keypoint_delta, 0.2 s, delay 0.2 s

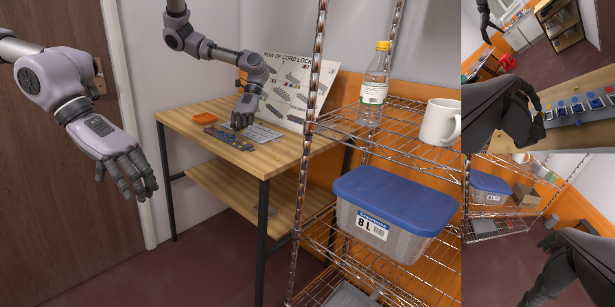R -205 303 478, 0 100 0, 94 0 -35, 96, tips 15 -12 123, 26 105 124, 5 106 125, -16 106 122, -40 102 103. L 33 421 1006, 1 100 0, 51 0 86, 0, tips 15 -35 109, 22 -55 110, 5 -44 67, -12 -41 59, -27 -39 54. Base. Camera 1273, 0 45 89, 100 1 0

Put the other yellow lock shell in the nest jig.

R500500500499501500499501500t500500500i500500500r500500500 L492516491505499503494500501t501496498i500504498m500500500r500500501l500500500 B500500500
